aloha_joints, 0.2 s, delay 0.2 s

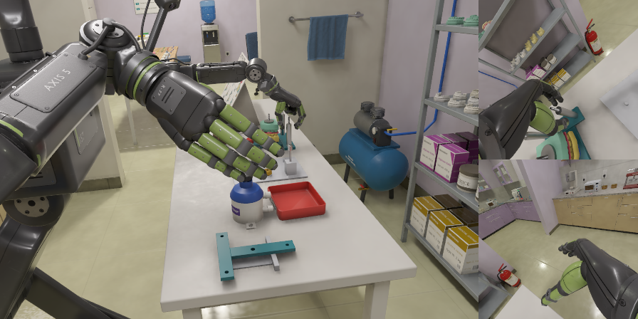R joints 92 80 -60 142 54 -106 141, 418 -344 328, 73 18 -66, 24 -97 0, 96, tips 15 -12 123, 21 106 124, 4 106 125, -13 107 122, -28 104 102. L joints 74 49 -71 67 66 -55 13, 652 366 90, 2 7 -100, -99 10 -2, 34, tips 16 -20 124, 24 -69 125, 6 -69 125, -10 -40 59, -21 -40 54. Torso joints 436. Base. Camera 355 -784 497, 9 91 -41, 99 -12 -6
[1.290, 0.850, -1.240, 1.177, 1.147, -0.969, 0.227, 0.35, 0.016, -0.020, 0.124, 0.024, -0.069, 0.125, 0.006, -0.069, 0.125, -0.010, -0.040, 0.059, -0.021, -0.040, 0.054, 1.601, 1.388, -1.056, 2.485, 0.949, -1.849, 2.454, 1.00, 0.015, -0.012, 0.123, 0.021, 0.106, 0.124, 0.004, 0.106, 0.125, -0.013, 0.107, 0.122, -0.028, 0.104, 0.102, 0.436, 0.000, 0.000, 0.000]

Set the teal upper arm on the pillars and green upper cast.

[1.289, 0.850, -1.240, 1.176, 1.147, -0.969, 0.226, 0.30, 0.015, -0.025, 0.125, 0.024, -0.068, 0.125, 0.007, -0.069, 0.126, -0.010, -0.040, 0.065, -0.021, -0.039, 0.058, 1.601, 1.388, -1.056, 2.484, 0.949, -1.849, 2.454, 1.00, 0.015, -0.012, 0.123, 0.021, 0.106, 0.124, 0.004, 0.106, 0.125, -0.013, 0.107, 0.122, -0.028, 0.104, 0.102, 0.436, 0.000, 0.000, 0.000]
